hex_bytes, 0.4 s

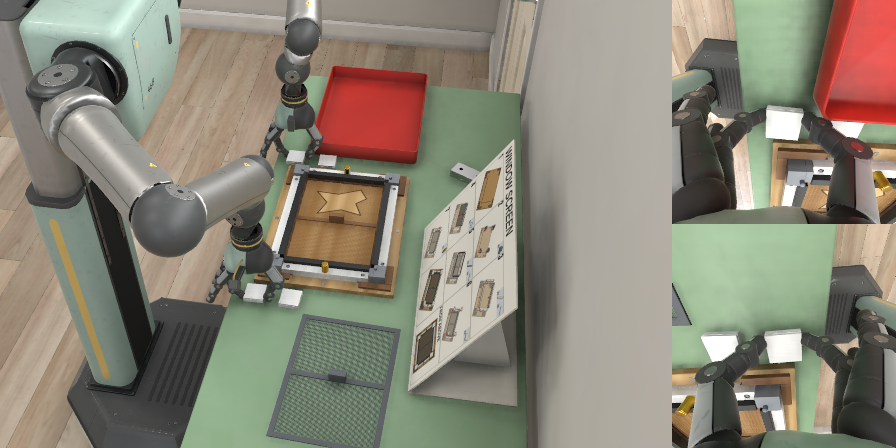R -164 1166 1012, 0 100 0, -99 0 15, 35, tips 0 -28 145, 23 82 144, 0 25 147, -23 82 144. L -95 1165 1453, 0 100 0, 99 0 -15, 35, tips 0 28 145, 23 -78 145, 0 -25 147, -23 -78 145. Base. Camera 2025, 0 69 72, 100 0 0

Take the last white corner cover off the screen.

7FE800808800800800B168007BB80E80080080080086781180080080080380781E800800800B1B80084880F80080080080079F80D800800800800800800
